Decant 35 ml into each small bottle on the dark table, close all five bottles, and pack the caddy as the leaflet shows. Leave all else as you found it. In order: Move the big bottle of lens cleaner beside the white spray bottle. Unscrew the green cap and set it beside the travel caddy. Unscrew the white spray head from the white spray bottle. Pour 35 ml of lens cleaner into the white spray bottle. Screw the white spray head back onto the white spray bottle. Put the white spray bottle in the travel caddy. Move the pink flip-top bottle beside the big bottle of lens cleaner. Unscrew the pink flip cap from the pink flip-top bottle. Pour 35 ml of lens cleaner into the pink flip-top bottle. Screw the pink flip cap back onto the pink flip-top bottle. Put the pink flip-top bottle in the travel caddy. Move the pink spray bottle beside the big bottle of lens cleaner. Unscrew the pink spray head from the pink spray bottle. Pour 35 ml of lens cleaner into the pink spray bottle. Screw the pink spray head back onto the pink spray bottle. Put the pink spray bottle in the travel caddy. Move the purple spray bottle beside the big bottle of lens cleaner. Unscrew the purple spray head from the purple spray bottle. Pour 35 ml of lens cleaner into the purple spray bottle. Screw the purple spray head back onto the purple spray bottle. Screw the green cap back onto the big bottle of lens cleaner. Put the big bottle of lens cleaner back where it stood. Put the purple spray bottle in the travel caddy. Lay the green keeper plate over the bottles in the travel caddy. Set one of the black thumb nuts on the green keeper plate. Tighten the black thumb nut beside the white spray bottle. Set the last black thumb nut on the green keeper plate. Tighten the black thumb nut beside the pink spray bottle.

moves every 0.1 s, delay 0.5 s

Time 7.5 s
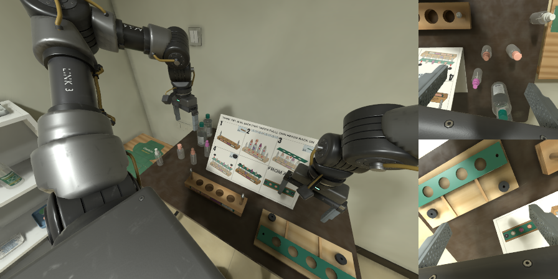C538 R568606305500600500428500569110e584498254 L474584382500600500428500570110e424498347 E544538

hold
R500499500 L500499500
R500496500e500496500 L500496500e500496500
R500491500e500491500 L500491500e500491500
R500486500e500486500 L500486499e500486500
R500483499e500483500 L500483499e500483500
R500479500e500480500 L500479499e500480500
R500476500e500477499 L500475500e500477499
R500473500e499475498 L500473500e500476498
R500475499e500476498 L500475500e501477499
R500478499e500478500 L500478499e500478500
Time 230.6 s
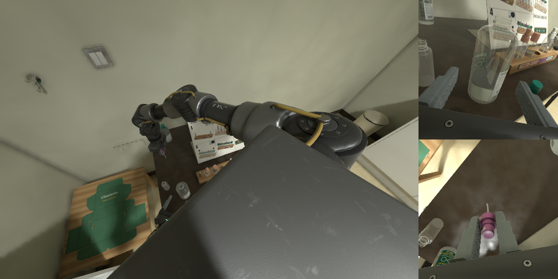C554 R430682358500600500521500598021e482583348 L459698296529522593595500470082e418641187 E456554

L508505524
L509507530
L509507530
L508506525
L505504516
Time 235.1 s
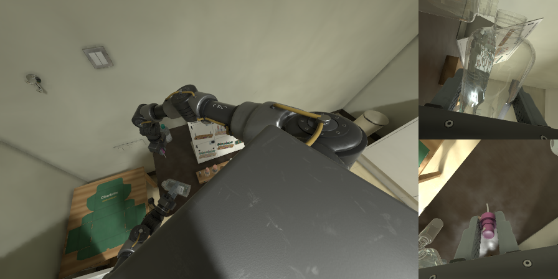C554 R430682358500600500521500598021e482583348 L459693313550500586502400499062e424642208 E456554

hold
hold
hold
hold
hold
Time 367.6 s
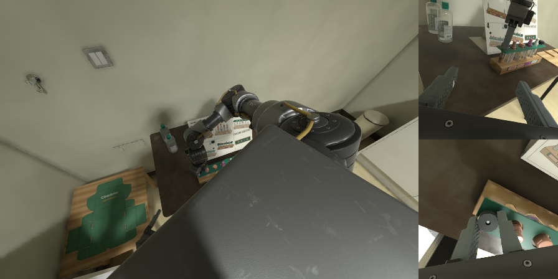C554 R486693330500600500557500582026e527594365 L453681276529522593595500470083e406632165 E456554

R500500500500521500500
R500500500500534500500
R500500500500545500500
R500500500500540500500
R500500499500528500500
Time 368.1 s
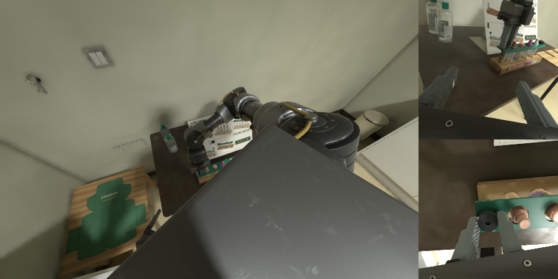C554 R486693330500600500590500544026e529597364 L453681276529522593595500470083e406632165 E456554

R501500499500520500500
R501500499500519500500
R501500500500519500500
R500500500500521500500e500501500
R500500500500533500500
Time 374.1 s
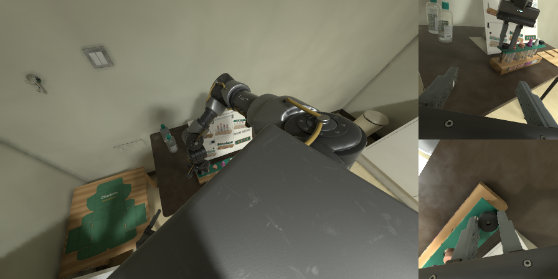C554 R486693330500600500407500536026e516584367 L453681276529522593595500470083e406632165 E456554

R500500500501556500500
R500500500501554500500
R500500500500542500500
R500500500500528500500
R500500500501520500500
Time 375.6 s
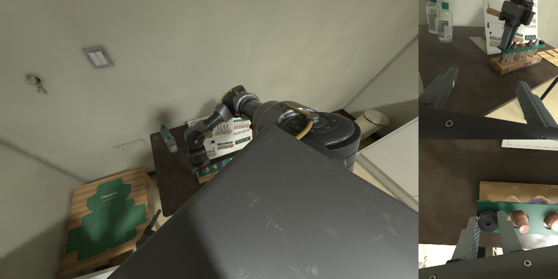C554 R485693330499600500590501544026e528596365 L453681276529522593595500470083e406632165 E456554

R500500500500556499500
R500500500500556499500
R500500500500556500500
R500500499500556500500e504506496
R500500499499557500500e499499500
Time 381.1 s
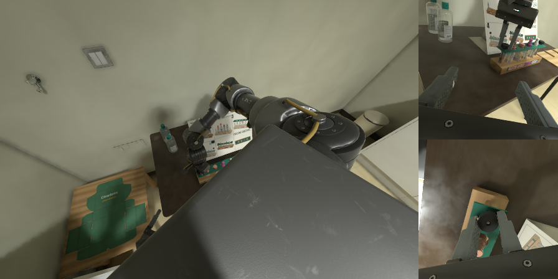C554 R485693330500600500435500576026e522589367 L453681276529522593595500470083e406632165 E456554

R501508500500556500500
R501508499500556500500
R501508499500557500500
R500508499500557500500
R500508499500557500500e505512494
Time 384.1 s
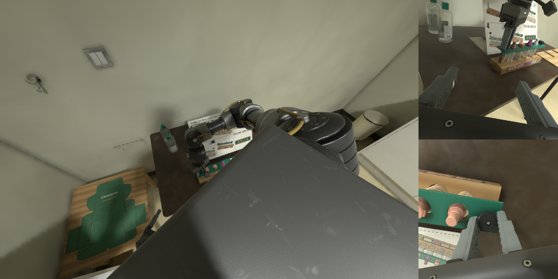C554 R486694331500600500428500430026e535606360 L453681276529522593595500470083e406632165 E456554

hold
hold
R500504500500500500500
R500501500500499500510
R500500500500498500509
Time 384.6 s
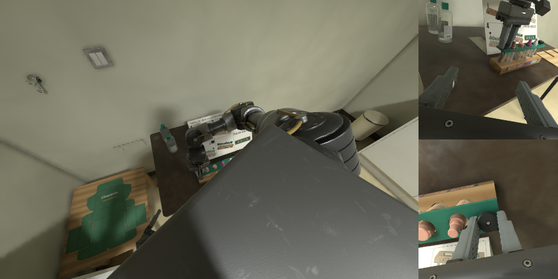C554 R485694331500600500408500461026e536608359 L453681276529522593595500470083e405632166 E456554

hold
hold
R500498499
R499489499e500499501
R499482501499500500535e505505496
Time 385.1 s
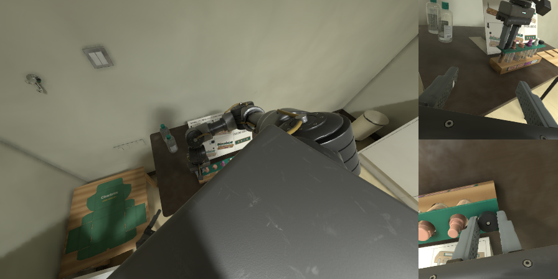C554 R486694331500600500408500461036e537608358 L453681276529522593595500470083e406632165 E456554

R500487502e507507495
hold
R500500500
hold
hold
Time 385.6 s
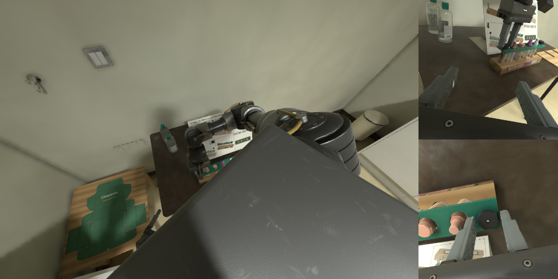C554 R485691331499600500408499460035e537607359 L453681276529522593595500470083e406632165 E456554

hold
hold
hold
R498490496500489500500e492489508
R495479492500477500500e481477515
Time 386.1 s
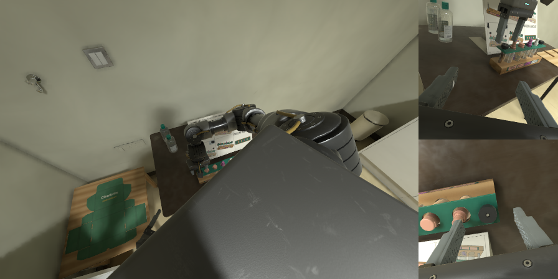C554 R485689331500600499408499460070e538609357 L453681276529522593595500470083e406632165 E456554

R491469487500466500500e470466519
R489464483500458500500e461459518
R488461480500455500500e453451516
R489462480500456500500e450446512
R491469483500464499500e456450507
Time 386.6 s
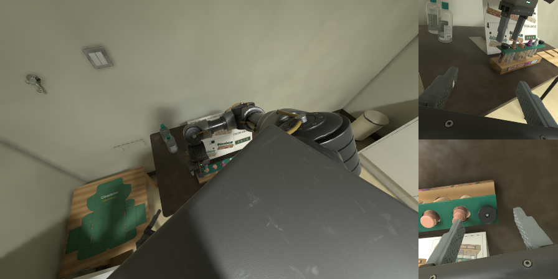C554 R485686330499600499413499451070e537608358 L453681276529522593595500470083e405632165 E456554

R494478488500474499500e466460502
R497488493499486499500e482477500
hold
hold
R500500501500500500500
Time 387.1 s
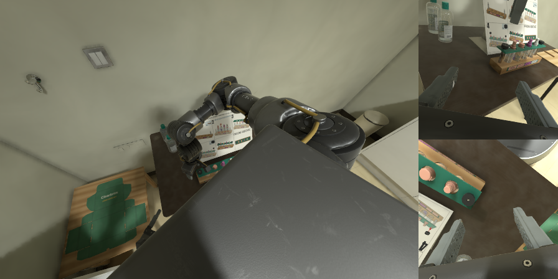C554 R479668321499600500468500405070e517586367 L453681276529522593595500470083e406632165 E456554

R500500500
hold
hold
hold
hold
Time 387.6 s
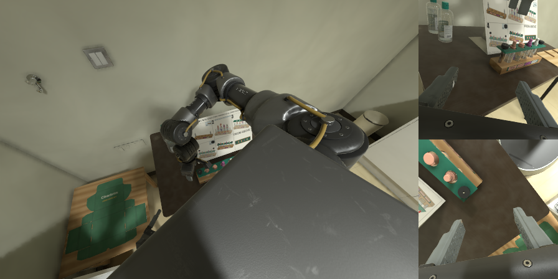C554 R478664319500600499485499401070e508575367 L453681276529522593595500470083e406632165 E456554

hold
hold
hold
hold
hold
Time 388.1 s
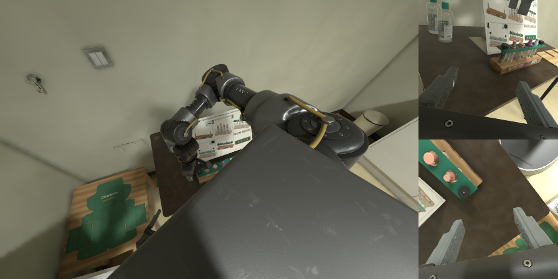C554 R478664319500600500485500401070e508575367 L453681276529522593595500470083e406632165 E456554

hold
hold
hold
hold
hold
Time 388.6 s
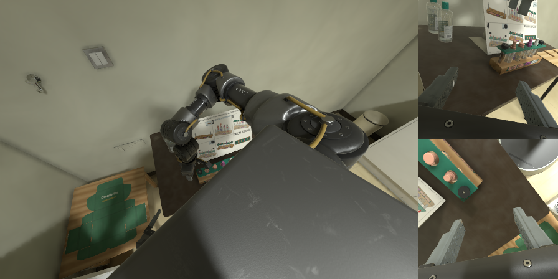C554 R478664319500600500485500401070e508575367 L453681276529522593595500470083e406632165 E456554

hold
hold
hold
hold
hold
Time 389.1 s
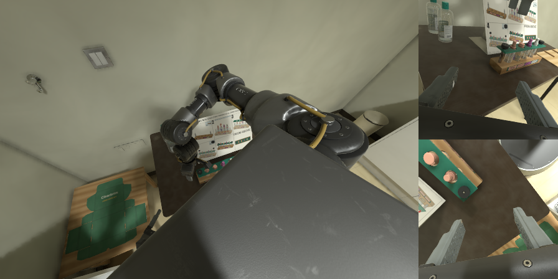C554 R478664319500600500485500401070e508575367 L453681276529522593595500470083e406632165 E456554

done
